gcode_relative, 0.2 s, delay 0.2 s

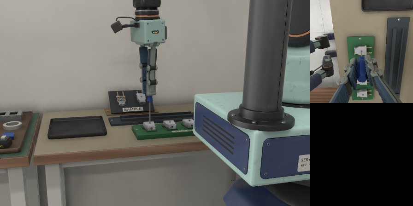R 419 175 987, 1 -3 -100, 98 22 1, 17. Base. Camera -486 393 1179, 94 -24 -25, -25 -97 1

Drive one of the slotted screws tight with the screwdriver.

G91 G1 X-1.4 Y0.0 Z-0.8 A0.0 B0.0 C-1.0 S0.0
